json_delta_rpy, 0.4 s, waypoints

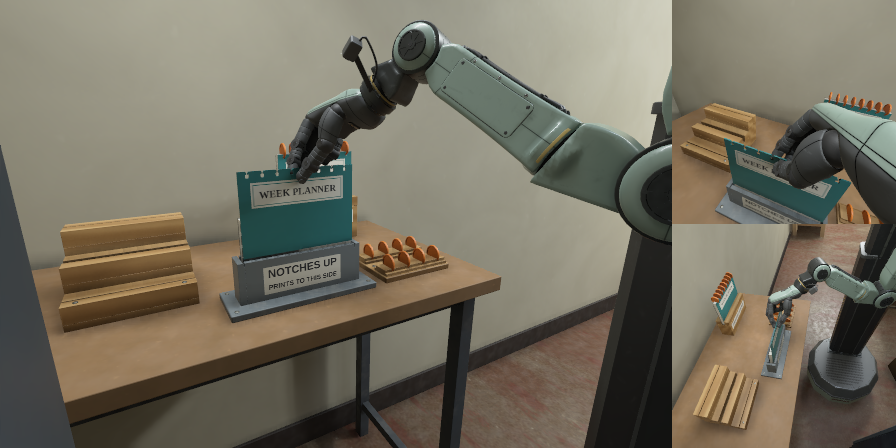R 311 -454 1030, 50 -8 -86, 2 -99 11, 0, tips 20 47 148, 31 64 150, 8 62 149, -13 51 68. Base. Camera 556 127 1112, -45 -85 -27, -88 47 -1

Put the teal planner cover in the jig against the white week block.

{"arm": {"position": {"x": 0.3, "y": -2.1, "z": -32.8}, "rotation": {"roll": -0.2, "pitch": -0.4, "yaw": 0.0}, "thumb": {"thumb_x": 1.7, "thumb_y": 11.9, "thumb_z": -4.0}, "index": {"index_x": -1.2, "index_y": -4.3, "index_z": -2.4}, "middle": {"middle_x": -0.6, "middle_y": -6.4, "middle_z": -3.2}, "ring": {"ring_x": 0.1, "ring_y": -0.8, "ring_z": 0.5}}}
